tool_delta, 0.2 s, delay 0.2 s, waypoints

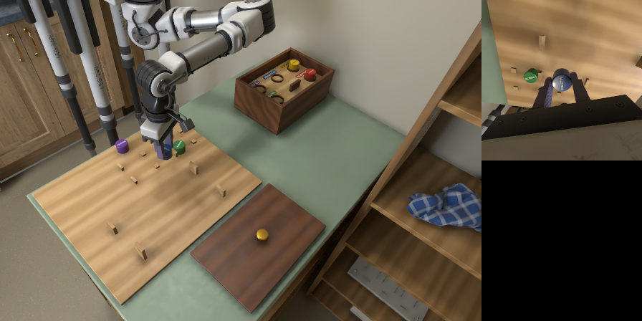R -156 659 597, 0 100 -1, -33 -1 -94, 35. Base. Camera 770, 5 76 65, 100 -7 0

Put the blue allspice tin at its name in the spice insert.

R546389479501499477497 B500500500
